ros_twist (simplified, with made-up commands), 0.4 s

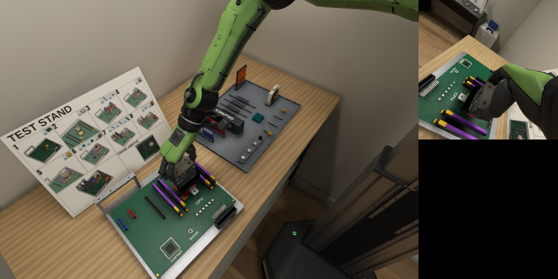R 287 -562 137, -2 1 -100, 99 -10 -2, 64, tips 14 5 125, 23 85 125, 6 85 126, -10 43 56. Base. Camera 522 -263 730, -48 -40 -78, -63 77 0

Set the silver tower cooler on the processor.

twist: {linear: {x: 0.001, y: 0.003, z: -0.002}, angular: {x: 0.00, y: 0.00, z: 0.00}}
gripper: {position: 0.049}
thumb: {thumb_x: 0.004, thumb_y: 0.000, thumb_z: 0.002}
index: {index_x: 0.000, index_y: 0.000, index_z: 0.000}
middle: {middle_x: 0.000, middle_y: 0.000, middle_z: 0.000}
ring: {ring_x: 0.000, ring_y: 0.000, ring_z: 0.000}
cmd_vel: {linear: {x: 0.000, y: 0.000}, angular: {z: 0.000}}
